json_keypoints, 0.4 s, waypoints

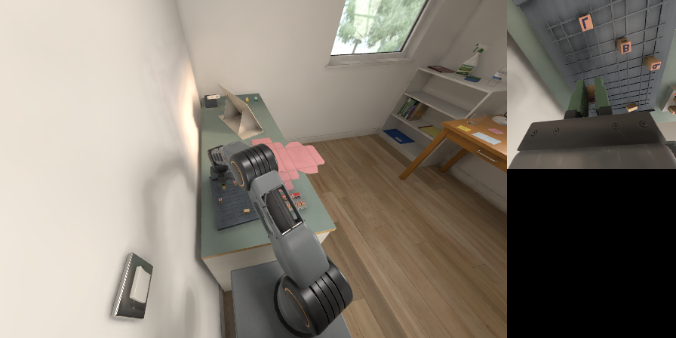R 585 191 83, 1 0 -100, -1 -100 0, 14. Base. Head -11 46. Camera 19 150 746, 68 -14 -72, -20 -98 0
{"arm": {"points": [583.9, 190.9, 203.3, 584.7, 208.3, 83.4, 584.3, 174.3, 83.3]}, "base": [0.0, 0.0, 0.000], "head": [-0.201, 0.800]}

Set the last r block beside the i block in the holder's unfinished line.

{"arm": {"points": [547.3, 79.0, 203.4, 554.6, 91.7, 83.4, 540.7, 66.2, 83.4]}, "base": [-0.1, 0.0, 0.000], "head": [-0.202, 0.798]}
